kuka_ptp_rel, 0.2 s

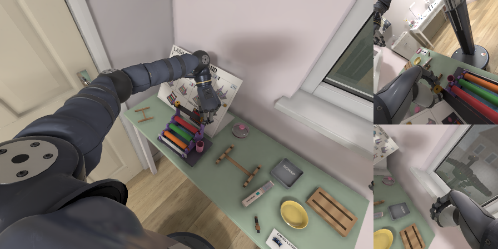R joints 42 86 -55 137 32 -43 59, 469 -269 288, 33 8 -94, 91 25 33, 0, tips 17 45 123, 24 54 125, 6 50 125, -10 42 60, -22 40 54. L joints 67 38 -72 63 108 -93 -103, 539 235 164, 0 1 -100, 58 81 1, 18, tips 15 -30 124, 23 -64 125, 6 -62 125, -10 -42 57, -22 -41 51. Torso joints 799. Base. Head 33 51. Camera 114 41 704, 52 34 -78, 54 -84 0

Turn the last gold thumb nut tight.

R: PTP_REL {A1 0.01, A2 0.02, A3 0.02, A4 0.14, A5 -0.08, A6 -0.12, A7 0.09}
R: GRIP(0.5)
L: PTP_REL {A1 2.31, A2 -5.42, A3 -2.31, A4 -5.78, A5 -3.75, A6 -9.24, A7 -15.96}
L: GRIP(3.0)
L: SET_ring({ring_x -0.9, ring_y -1.4, ring_z -1.2})
